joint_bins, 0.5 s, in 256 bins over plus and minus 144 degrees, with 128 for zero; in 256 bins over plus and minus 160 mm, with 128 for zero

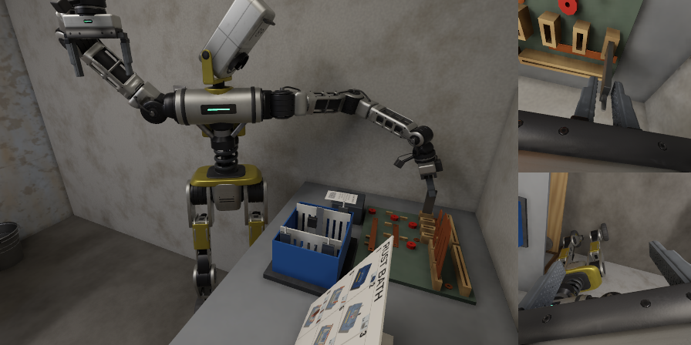R joints -9 138 49 92 -37 112 -141, 313 -255 564, 0 0 -100, 0 -100 0, 110. L joints 94 112 -111 77 -99 55 33, 208 742 131, 17 31 -94, -88 47 0, 19. Torso joints 472. Base. Camera 1070 90 601, -92 4 -39, 5 100 -2

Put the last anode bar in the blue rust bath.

128 128 128 128 128 128 128 255 128 128 128 128 128 128 128 1 128 128 128 128
